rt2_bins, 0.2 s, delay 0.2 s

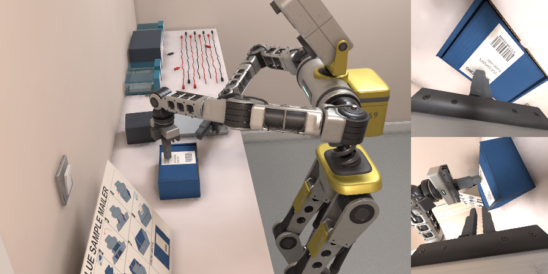R 449 -82 999, 56 80 -21, -12 -18 -98, 12. L 563 -14 969, 0 0 -100, -50 87 0, 0. Base. Camera 485 1296 1823, -3 -85 -52, -100 6 -4

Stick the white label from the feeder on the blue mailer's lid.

0 128 122 135 129 128 128 226 119 128 118 128 128 128 255 128 128 128
